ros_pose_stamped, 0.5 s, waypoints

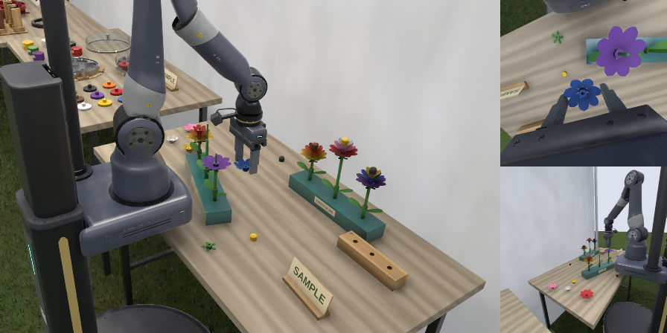R 320 -89 203, 1 0 -100, 6 100 0, 63. Base. Camera -359 -1013 876, 52 69 -51, 82 -57 6
pose: {position: {x: 0.3204, y: -0.0894, z: 0.2029}, orientation: {x: 0.029, y: 1.000, z: -0.002, w: 0.005}}
gripper: {position: 0.0626}
base: {forward: 0.0000, left: 0.0000, turn_left: 0.000}

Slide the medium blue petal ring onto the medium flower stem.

pose: {position: {x: 0.3181, y: -0.0166, z: 0.2378}, orientation: {x: 0.038, y: 0.999, z: 0.004, w: 0.003}}
gripper: {position: 0.0602}
